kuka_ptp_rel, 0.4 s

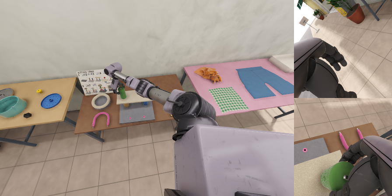R joints 38 41 47 49 -93 -74, 465 -609 989, -28 -21 -94, 59 73 -34, 55, tips 15 10 124, 23 79 125, 5 81 125, -11 40 60, -27 38 54. L joints -8 20 112 5 -58 5, 469 390 979, 15 19 -97, -99 4 -15, 54, tips 16 -12 124, 24 -81 126, 5 -81 125, -11 -40 66, -27 -37 59. Torso joints 600. Base. Head -84 56. Camera 168 -70 1701, 6 -56 -83, -99 -11 0

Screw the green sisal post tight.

R: PTP_REL {A1 -13.36, A2 3.98, A3 15.66, A4 -0.87, A5 12.11, A6 56.54}
R: GRIP(40.2)
R: SET_ring({ring_x -0.1, ring_y 1.4, ring_z -2.7})
R: SET_little({little_x -0.1, little_y 1.4, little_z -3.0})
